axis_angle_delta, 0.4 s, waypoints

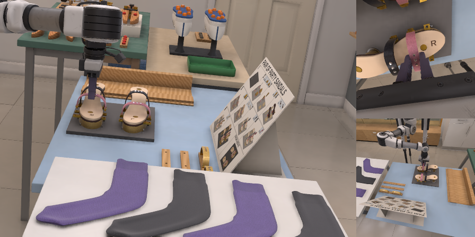R 520 190 101, 0 0 -100, -1 -100 0, 17. Base. Camera 662 -1574 687, 7 94 -34, 99 -4 12

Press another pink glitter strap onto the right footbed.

position: 0.0 0.0 -0.4; rotation: 0.99 -0.01 0.11 0.5; gripper: 0.8
base: 0.0 0.0 0.0
